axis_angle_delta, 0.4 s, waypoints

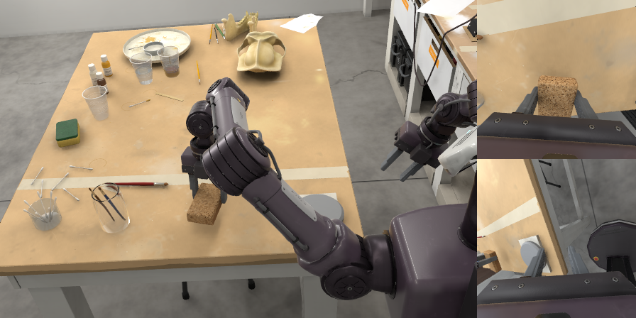R 378 67 102, 13 49 -87, -23 -84 -50, 42. L 365 507 66, -13 4 -99, -25 -97 -1, 61. Camera -561 350 941, 77 6 -64, 1 -100 -9

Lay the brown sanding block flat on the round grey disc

right position: 0.0 0.0 0.0; rotation: 0.15 -0.87 -0.47 0.1
left position: -0.3 -14.8 0.1; rotation: -0.05 0.03 1.00 8.3; gripper: 5.0
